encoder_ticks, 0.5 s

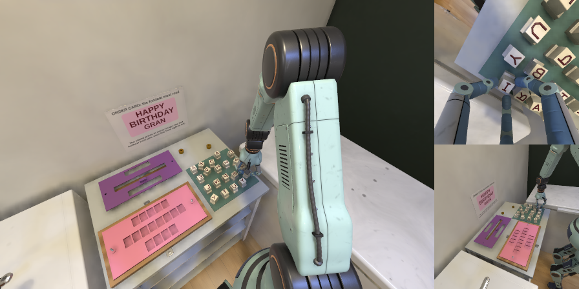R joints 31 31 120 8 23 -46, 347 -218 864, 0 -1 -100, 99 15 0, 34, tips 0 -25 147, 22 13 147, -22 13 147. Torso joints 292. Base. Camera 37 165 1544, 56 -39 -73, -57 -82 0
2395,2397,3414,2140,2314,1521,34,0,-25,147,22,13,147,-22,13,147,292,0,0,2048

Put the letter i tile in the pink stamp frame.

2394,2413,3412,2144,2302,1512,9,0,-13,143,9,5,142,-9,5,142,292,0,0,2048
